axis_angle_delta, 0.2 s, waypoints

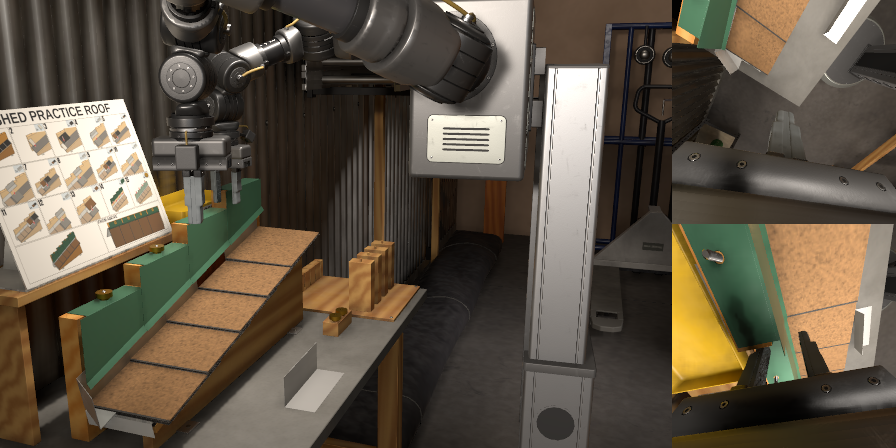R 614 -184 340, 0 0 -100, -100 7 0, 38. L 440 298 416, 0 0 -100, -97 -26 0, 0. Base. Camera -55 1236 652, 27 -93 -24, -96 -27 -1

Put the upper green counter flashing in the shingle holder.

right position: 0.0 0.1 0.0; rotation: -0.93 -0.37 -0.08 0.1
left position: 0.0 0.2 -0.1; rotation: -0.92 0.40 0.03 0.1
base: 0.0 0.0 0.0
